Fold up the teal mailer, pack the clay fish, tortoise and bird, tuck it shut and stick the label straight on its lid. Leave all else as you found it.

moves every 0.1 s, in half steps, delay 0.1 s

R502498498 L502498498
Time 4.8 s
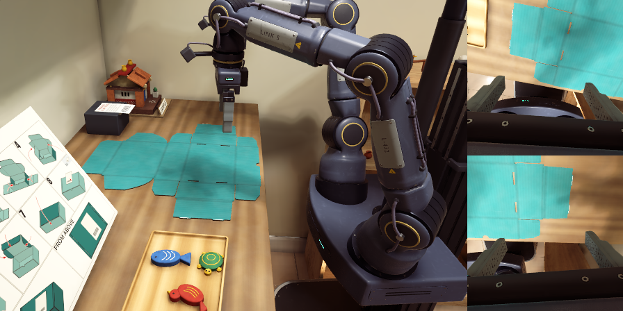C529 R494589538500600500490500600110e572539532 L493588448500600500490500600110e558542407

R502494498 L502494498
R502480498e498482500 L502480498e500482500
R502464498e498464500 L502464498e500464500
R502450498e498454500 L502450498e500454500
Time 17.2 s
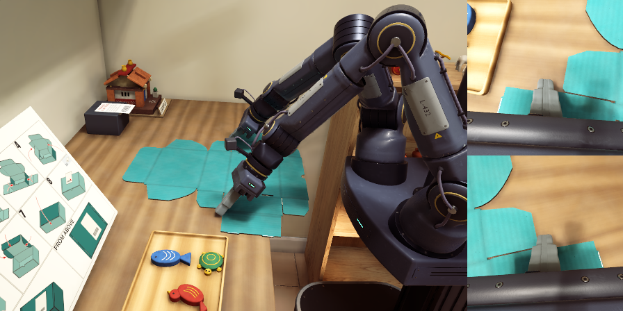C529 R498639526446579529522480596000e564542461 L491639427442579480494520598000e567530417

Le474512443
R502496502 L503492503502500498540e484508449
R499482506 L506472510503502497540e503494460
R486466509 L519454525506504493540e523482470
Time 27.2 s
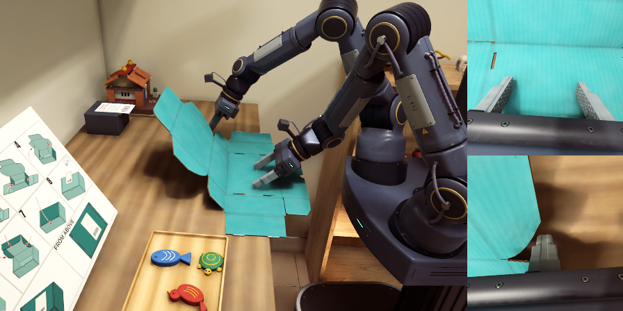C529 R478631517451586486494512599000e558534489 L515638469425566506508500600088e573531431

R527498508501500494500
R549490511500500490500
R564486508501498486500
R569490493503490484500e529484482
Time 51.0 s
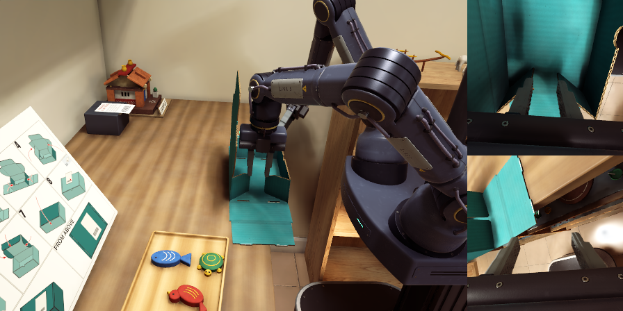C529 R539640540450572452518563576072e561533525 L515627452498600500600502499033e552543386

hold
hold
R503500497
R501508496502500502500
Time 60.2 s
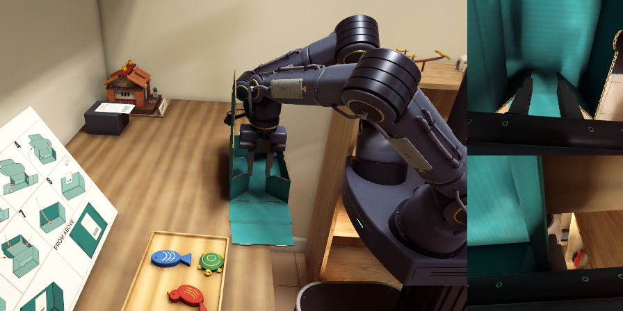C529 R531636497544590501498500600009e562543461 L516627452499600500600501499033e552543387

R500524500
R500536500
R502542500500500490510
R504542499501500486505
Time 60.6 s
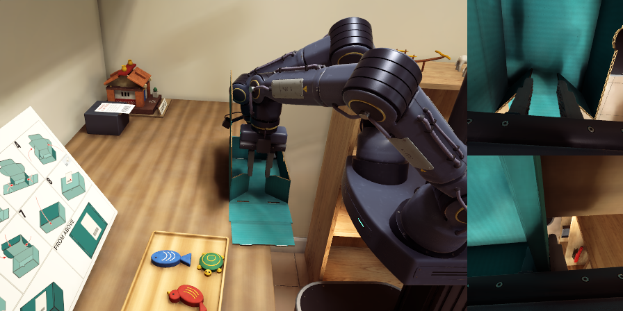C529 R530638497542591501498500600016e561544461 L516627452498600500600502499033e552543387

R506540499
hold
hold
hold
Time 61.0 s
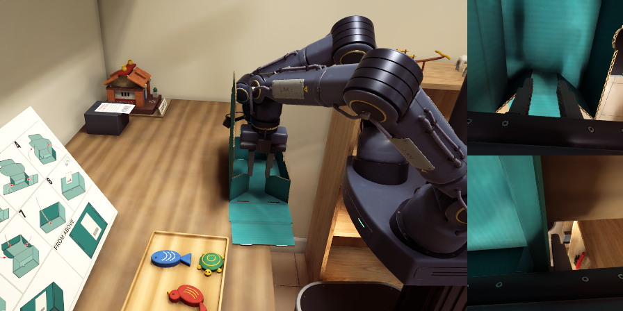C529 R529639497538592500498501600015e561543462 L516627451498600500600502499033e552544387

R510532502504498474497
R512530503503498476500
R512524503505498479500
R512514503506498481500
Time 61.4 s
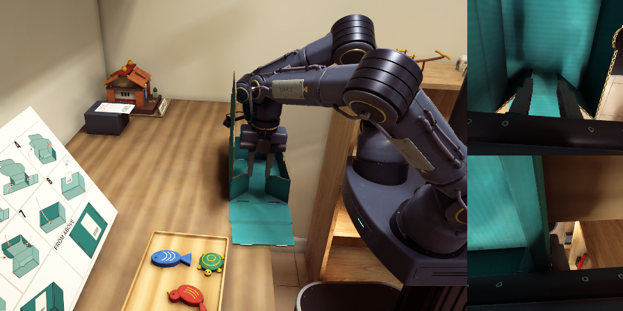C529 R529639496537593499499502600013e562542462 L516627451498600500600502499033e552544386

R512504503505496487500
R512498503505496489500e494512489
R512494501504498491497e496510489
R510496500e495508493
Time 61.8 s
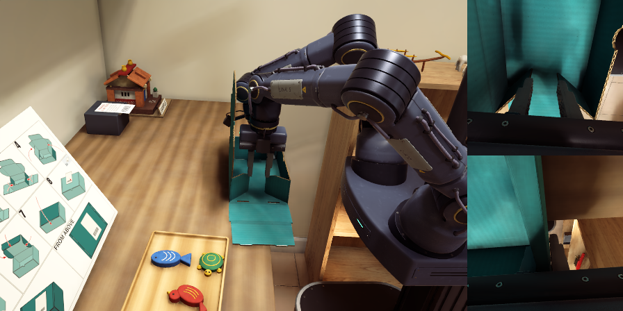C529 R529638497538592500498500600012e563542461 L516627451499600500600501499033e552544386

R508498500501498494500e495506497
hold
R504502501500500498496
hold
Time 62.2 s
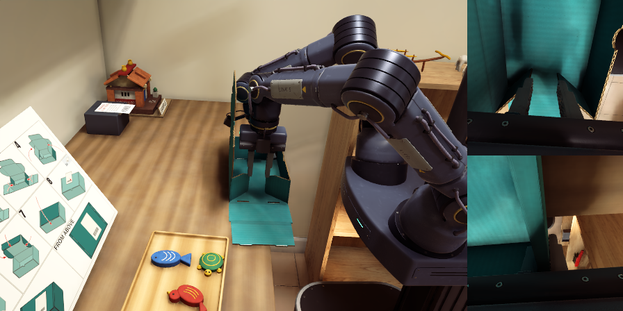C529 R530637497540592501498500600009e563542461 L516627452499600500600501499033e552543386

hold
R500498498501498494495
R498496498500498490495
R497496497501498486500
R495500495501498484500
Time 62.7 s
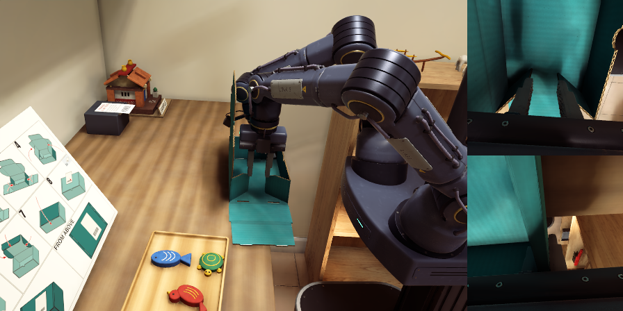C529 R530637497541591501497500600009e562543461 L515627452499600500600501499033e552543386

R497512495501500484500
R501526496
R503534497
R503542497501502486510
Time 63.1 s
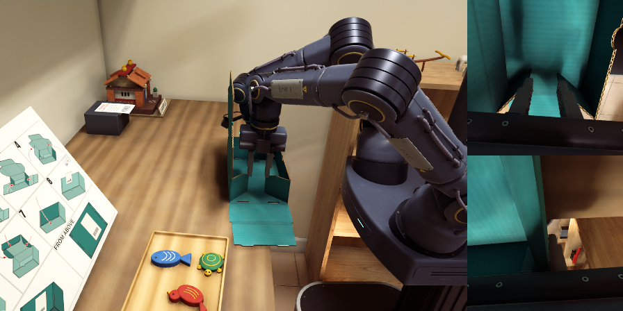C529 R529637497543590502496500600009e560544462 L515627451498600500600502499033e552543387

R503542497501502486504
R498502502500500500500 L498502502500500500500
hold
L498502500
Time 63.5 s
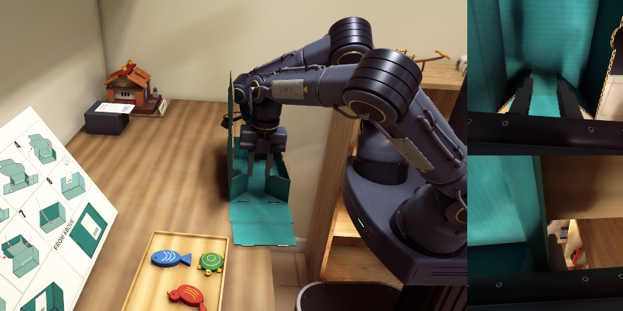C529 R528637497540592502495500600013e562543462 L515626452498600500600502499034e552544386

R502502500502502492497
hold
R502502500499500496497
R502500500499500494500 L502506498
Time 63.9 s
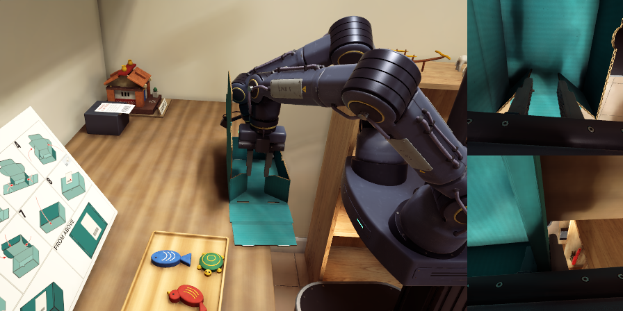C529 R528637497541591502495500600009e561543462 L515626452498600500600502499034e552543387

R500498500501500494495 L502508498
R500494500500500492495 L502510498
R500492500500500490500 L502512498
R500490500501500488500 L502516498
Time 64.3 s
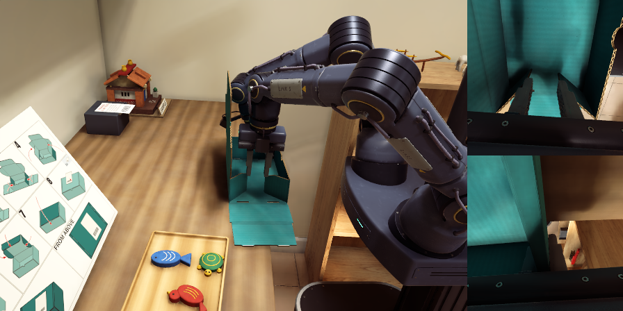C529 R528637497542591502495500600009e561543462 L515626452498600500600502499034e552543387

R500492498
hold
R502500500500500500500 L502498500
hold
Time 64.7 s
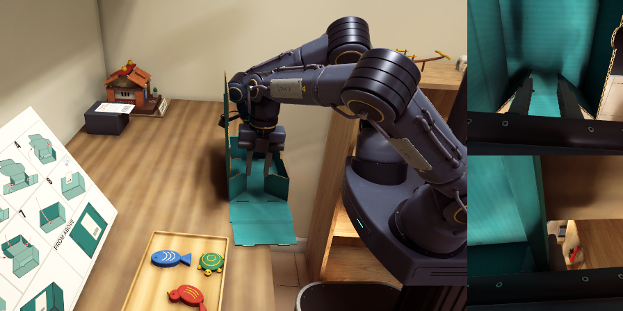C529 R527636497544590503494500600009e561543463 L515626452499600500600501499033e552543387

L502500500
hold
hold
R502498500500500498510 L502504498
R500498500500500498505 L502506498
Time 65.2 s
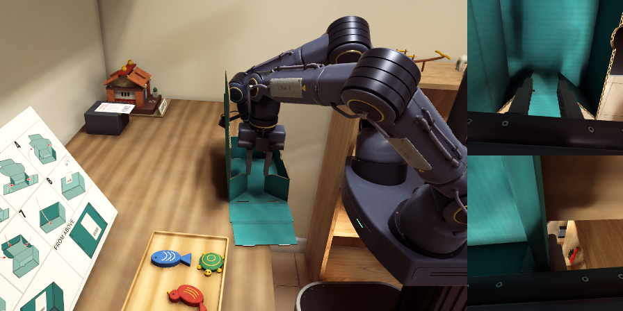C529 R527636497543590503494500600009e561543463 L514626452498600500600502499034e552543387

R500496500 L502508498
R500496500499500496500 L502512500
R500496500 L502514498
R500498500500500498496 L502514498
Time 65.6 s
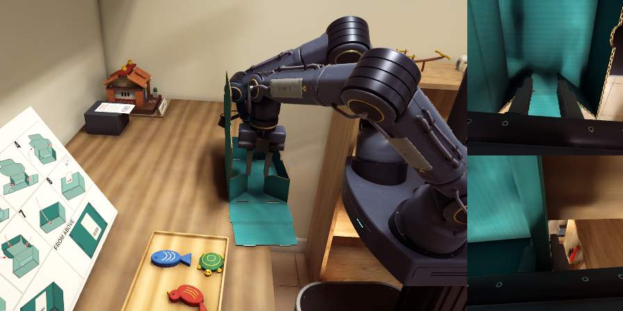C529 R527636497545589503494500600014e560543463 L515626452498600500600502499034e552543387

R500498500500500498500 L500516498
R500498498498500498497 L500518498
R500498498498500498500
R498498498501500496500
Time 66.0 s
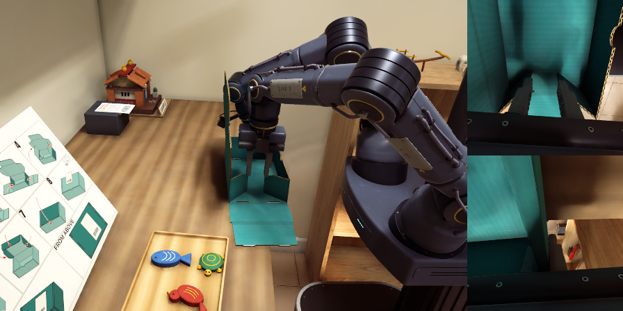C529 R527636497546589503493500600009e559544463 L515627452498600500600502499034e552543387

hold
R500500498499500496500
hold
R500504498499502496504
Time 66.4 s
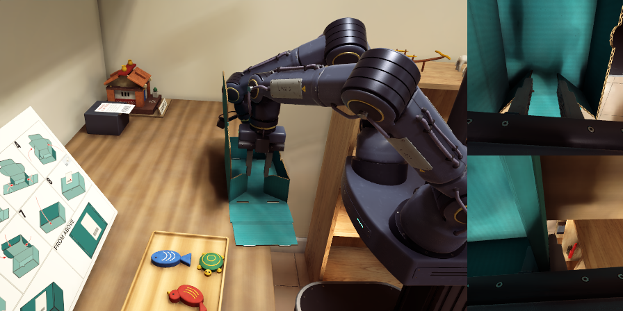C529 R527636497547588503493500600009e559544463 L515627452498600500600502499034e552543387

R500510498
R500518498
R500530498
R500538498
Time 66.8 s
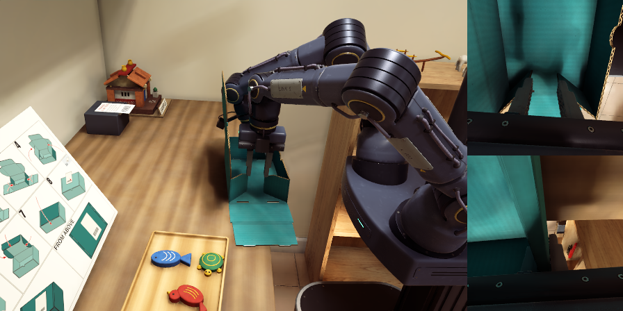C529 R527636497547588503493500600013e558545463 L515627452498600500600502499034e552543387

R502536498502500492497
R506536499
R508534500501500484500
hold
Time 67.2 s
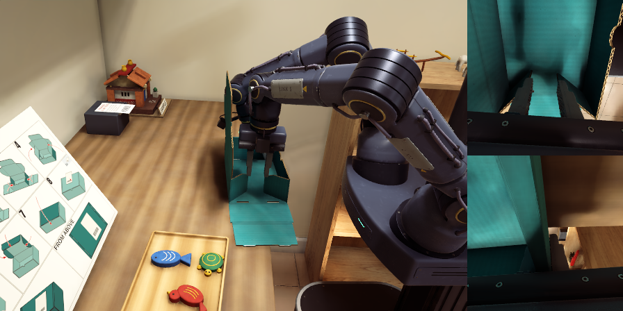C529 R526638497541591502494500600012e559544464 L515627452498600501600502499033e552544387

R510530500502500480497
R510530500
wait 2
R510530500502500480494
R510530500502500480494
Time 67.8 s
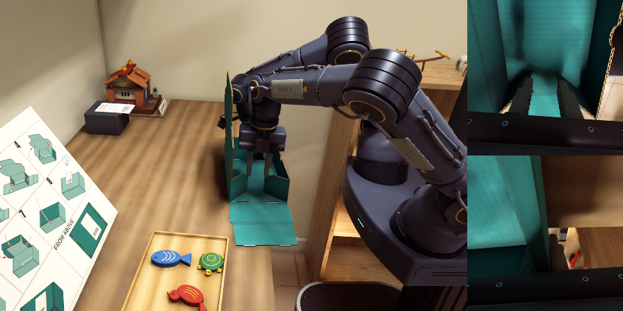C529 R526638497541591502494500600011e559544464 L515627452498600501600502499033e552544387

R510530500502500480495
hold
hold
hold
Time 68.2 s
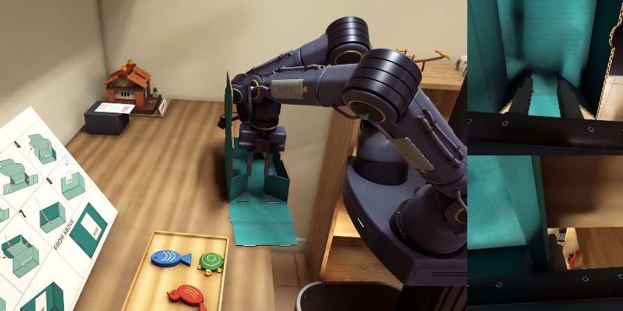C529 R526638497541591503493500600009e559544463 L515627452498600501600502499033e552544387

hold
hold
hold
hold
R511530498500500480510
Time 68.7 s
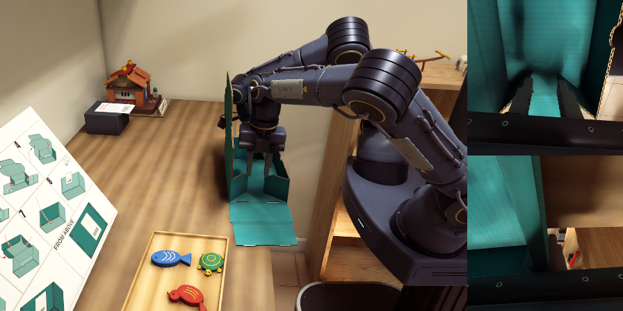C529 R526638497541591503493499600009e559544463 L515627452498600501600502499033e552544387

R511530498500500480505
hold
hold
hold
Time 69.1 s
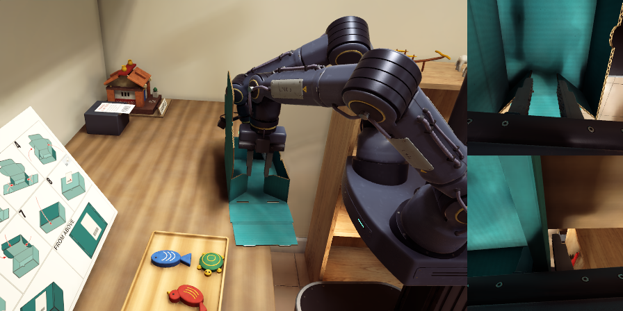C529 R526639497540592503493500600018e559543463 L515627452498600501600502499033e552544387

hold
hold
hold
hold
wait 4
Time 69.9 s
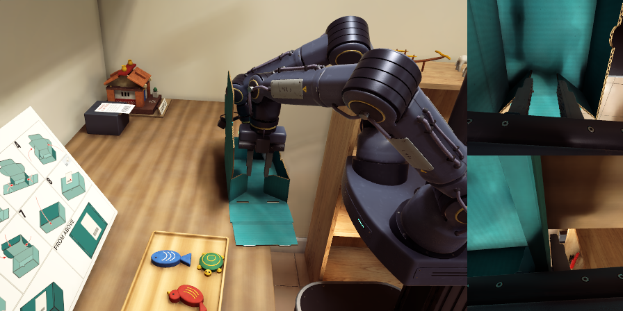C529 R526639497540592503493500600014e559543463 L515627452498600501600502499033e552544387

hold
R510522500502500480496
R510516500501500484486e477528491
R508508500501498488500
R508498500500498492500 L500514498
R508496500501498494500 L502506492
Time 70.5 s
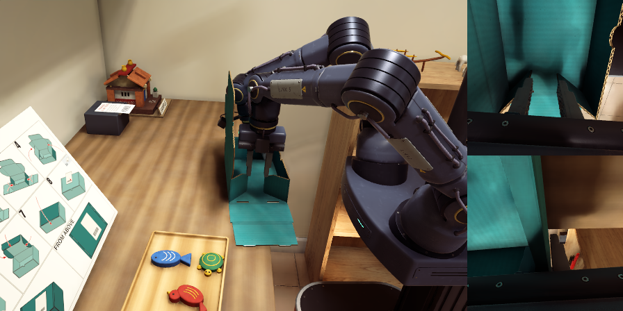C529 R526638497540592503493500600010e560543463 L515627452499600500600501499034e552544387

R506496499 L506494483500500502511
L516476467500498502500
L524462454502496500539
R504498501 L534462448509482498500
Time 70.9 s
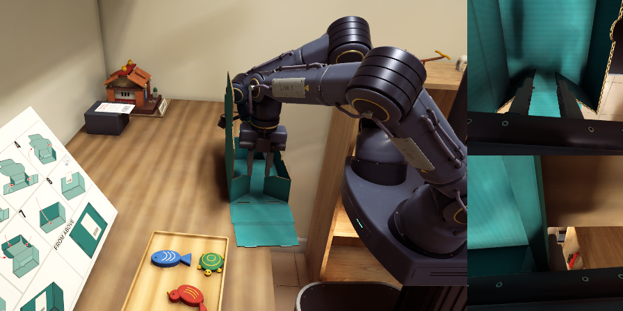C529 R526638497540591503492500600009e561543462 L516624448498600500600502500034e555541384

R502498502500500500500 L540474441517466498500
R503498503 L542486438526448495500
R505496507500502502500 L545492436532436493500
R508498512500506502500 L542500440534434493500
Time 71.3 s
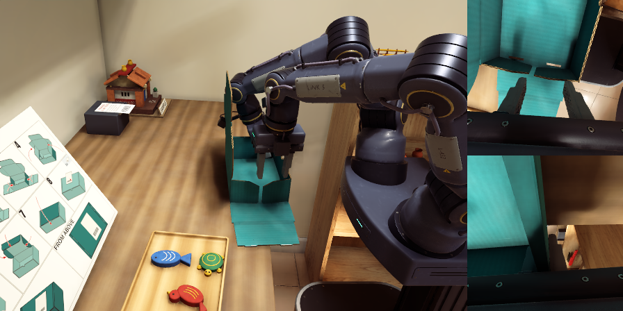C529 R527637497542591503492500600009e561543463 L525618435498599515596497529065e575532368

R511500517500510502500 L538506439534432493500
R512500519500512500500 L531518435534430493500
R510498521498510500500 L524528436532432493500
R508500518498510502500 L518538438534432493500
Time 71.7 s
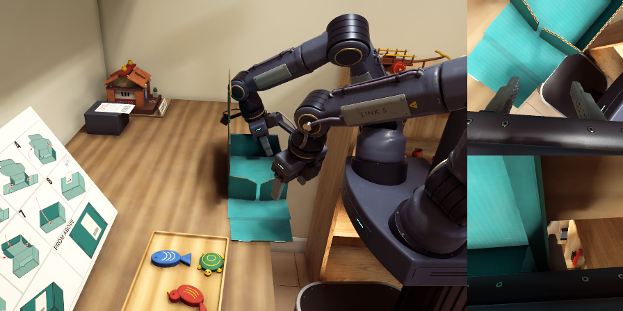C529 R528637501541591501500499600009e560542465 L532620421489592537570481569072e596527362

R509502514500508502500 L512546445534430493500
R506504510 L510556453534430493500e518520463
R503504505 L509564461534430493500
L505566468534432493500
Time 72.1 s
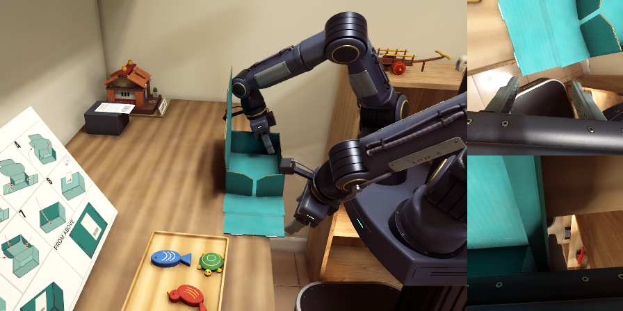C529 R530637504541591499504500600009e559542466 L534631410472582549528458586072e602530355

L506568473532434493500
L506556481526446495500
L505538487519462498500
L501518494508480500500
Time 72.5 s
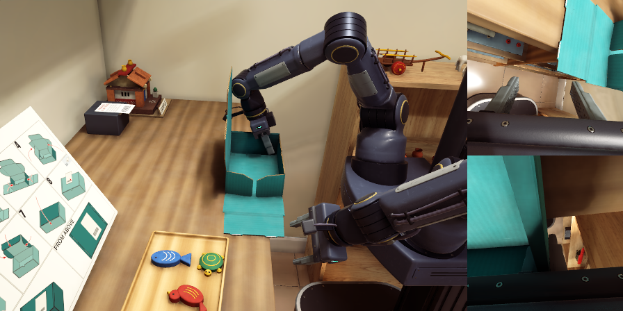C529 R530637503541591499504500600009e559541466 L535644405453573550489439578072e602546338

hold
hold
L502500502500500500500
hold
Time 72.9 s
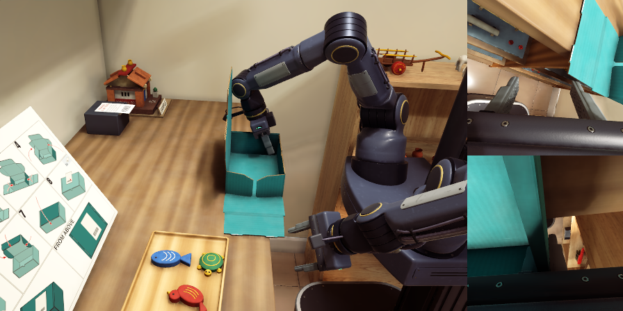C529 R530638503541591499504500600009e559542466 L535646404450572549484437576072e602547337

hold
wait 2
R502502502
R503502505
hold
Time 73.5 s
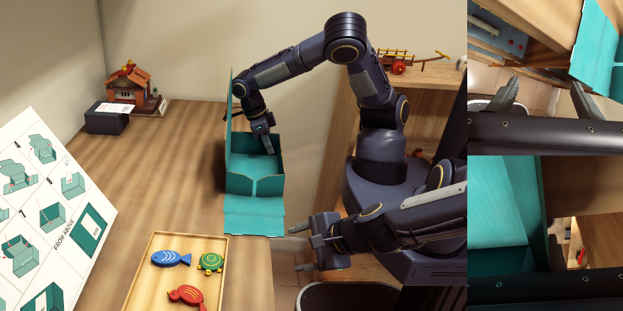C529 R530638504541591498504500600009e559542467 L535646404450572549484437576072e602548337

R501500504
hold
hold
R502500500500502498500 L502510502500498502500
L501522504501496506500
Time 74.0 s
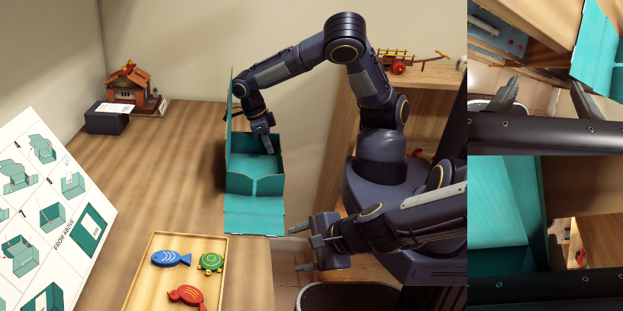C529 R529638504541591498504500600009e559542467 L535646404450572549484437576072e602549336

L503536507502494511500
L500544508501492513500
L494542509500492510500
R503500503 L486532509498494508500
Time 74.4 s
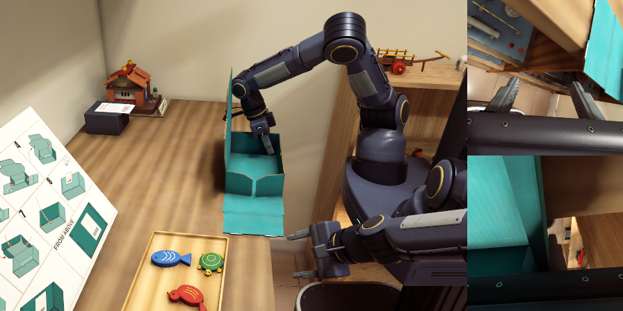C529 R529638504541591498504500600009e559542467 L535654406443567547485435575072e600568325

L480512506499496504500
L480490506
L489464506
L496446507
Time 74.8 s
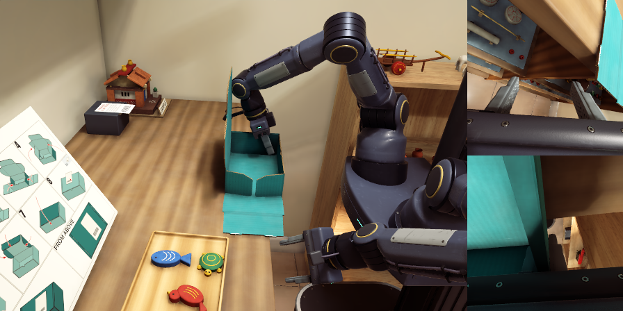C529 R530638504541591498504500600009e559542467 L531656406440566545485435575072e596571325

L501428515
L503420523
L501420533498502502500
L501422543498506500500
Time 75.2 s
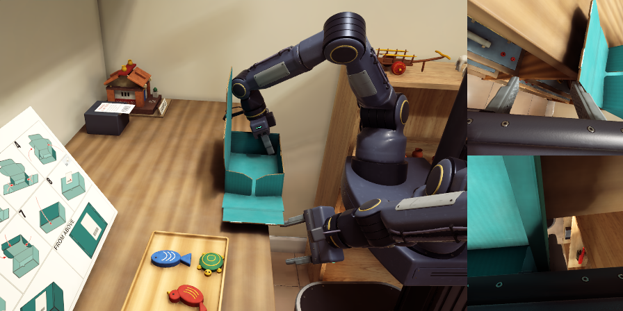C529 R530638504541591498505500600009e559542467 L530640410440566545485435575072e600548337

L499428553495512497500
R502500500 L496436556493518494500
L494452556493520492500
L494466548494520490500
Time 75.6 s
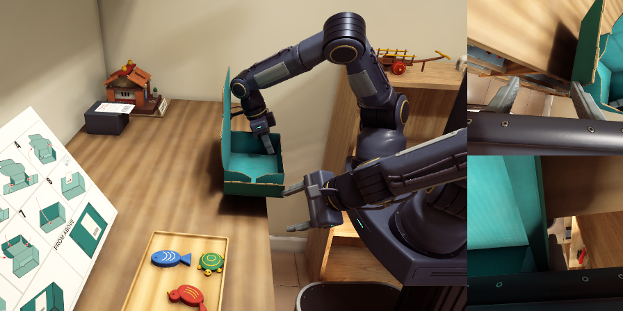C529 R530638504541591498506500600009e559542467 L530626420446570547490439579072e602529357

L494470546494520490500
L495474552492524488500e478482544
R502500500500496500500 L495480562493528484500
L496490565494528480500
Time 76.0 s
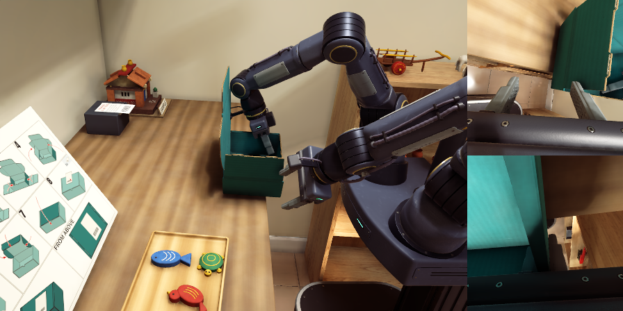C529 R530638504541591498506500600009e559542467 L528620431461576552498443582072e598524367

L496500563495524478500
L500510557495520476500
L501516549493516474500
L503520544487514475500
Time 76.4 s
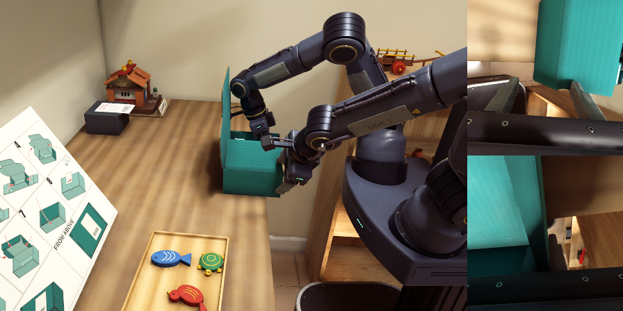C529 R529638504541591498506500600009e558542467 L528621443484583553503446584071e584526372

L502524539483514476497
R504500499 L502524529476512478500
L502524519469508483495
L503522513464506486500
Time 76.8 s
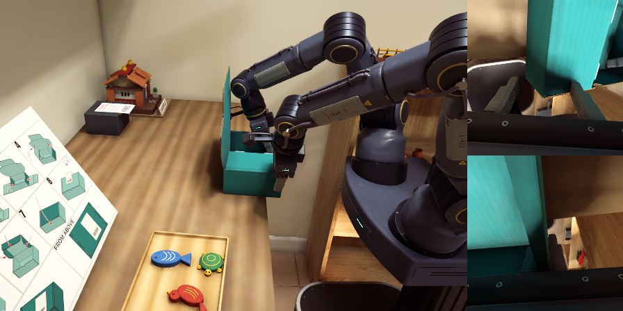C529 R529638504540592498505500600009e559541467 L527625449502590544503456590072e573529379

L504524511464504486496
L503526507465504484500
L503528503465504482491
L504530499469504483500
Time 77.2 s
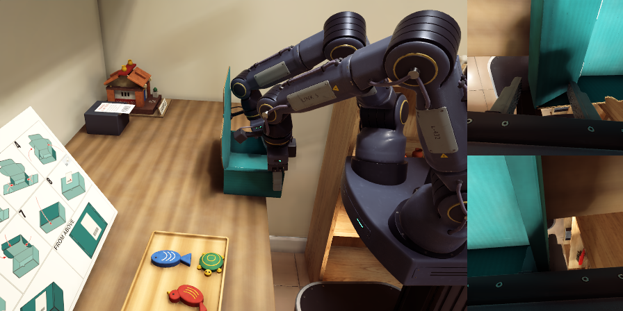C529 R530638504540592498505500600009e559541467 L528630452516597517503483598056e563532396

L505528495475502484488
L506522493483500486500
R502498500501498496500 L504516491488500487482
L504508491494500490500
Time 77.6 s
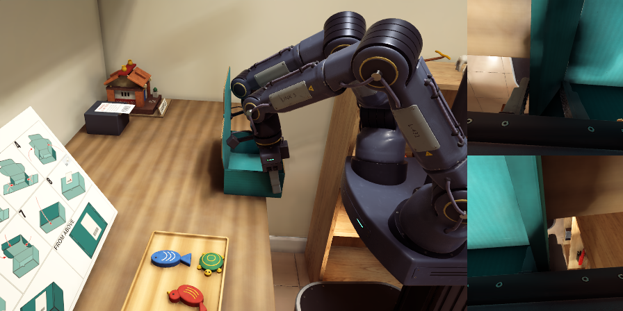C529 R530638504540591498505500600009e559541467 L528635451527596500503499600035e557536403

L504502491500500492490
L505502487499500494490
L505502487497500493490
R504498501501500494500 L505502489495500495490
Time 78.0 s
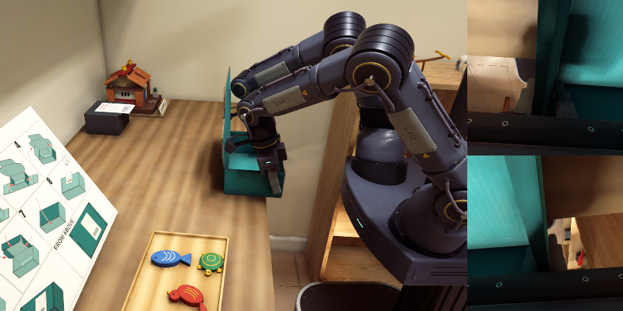C529 R529638504540592498504500600009e559541467 L528635449531595501504498600022e556537402

L504502491495500495490
L504504493497500497491
L503504495498498500493
L503504497498500500495
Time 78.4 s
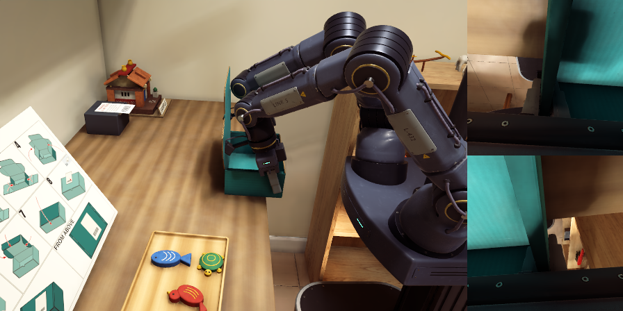C529 R529638504540592499504500600009e559541467 L528635448534594499504499600009e555538402

R504498499499500494500 L502502498498500500495
hold
hold
L504504499501500496510
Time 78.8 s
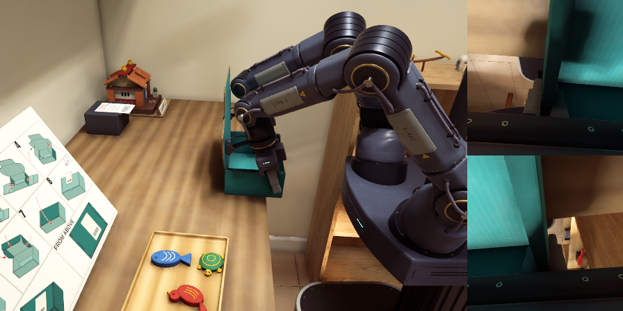C529 R529638504540591498504500600009e559541467 L528635448534594498504500600009e555538402

L504506499500500492504
R502500500 L504508499500498484500
L502510498500498480500
L502510500500500482500
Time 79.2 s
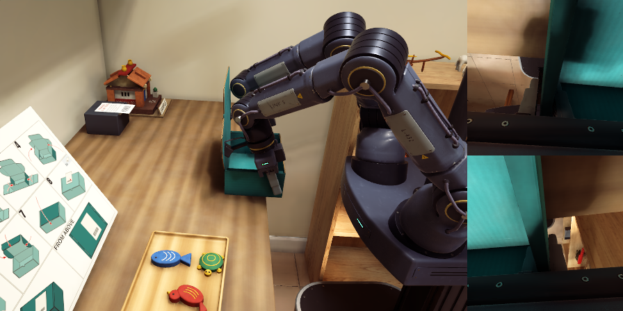C529 R529638504541591498504500600009e559541467 L529636448541591499503500600016e552541403

L503516497499500485500
L503526497500500492497
L501538496499500494493
L501542496499500494493
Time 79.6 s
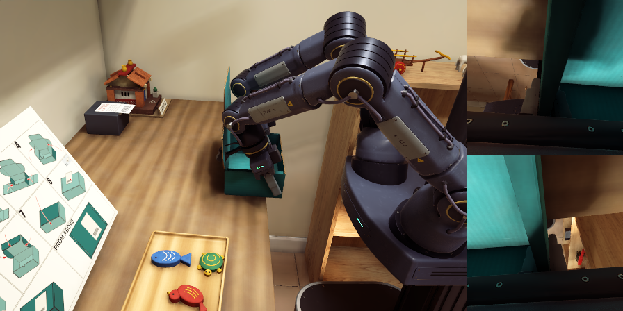C529 R529638504539592499504500600009e559541467 L529637448545589499504499600013e550543403

L501546496497498493494
L500546498498496491494
R498500502501500496500 L498500502500500500494
hold
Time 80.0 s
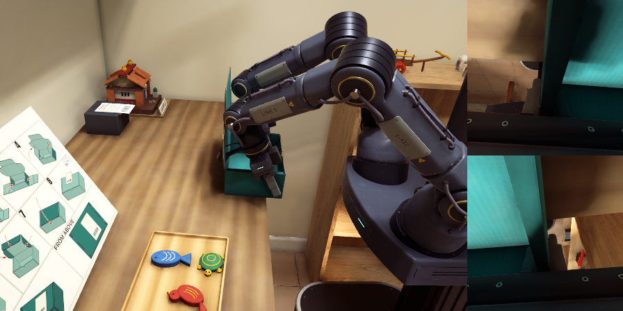C529 R529638504539592499504500600009e559542467 L528637448544590498505499600010e551543403

L503500503501500496495
L506500501503500497495
hold
L506502501
